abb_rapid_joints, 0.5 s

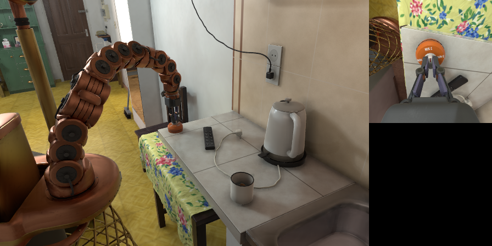R joints -22 13 -23 15 35 24 101, 420 456 940, 1 0 -100, 83 55 1, 8. Torso joints 593. Camera 462 -745 1489, 1 90 -43, 100 -4 -6
MoveAbsJ [-21.8,13.3,-23.4,15.0,35.5,24.3,100.7], vmax, fine, tool0;
g_MoveTo 7.9;
Set_torso [592.5];

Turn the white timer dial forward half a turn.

MoveAbsJ [-21.7,13.3,-23.3,14.9,35.4,24.5,101.1], vmax, fine, tool0;
g_MoveTo 30.1;
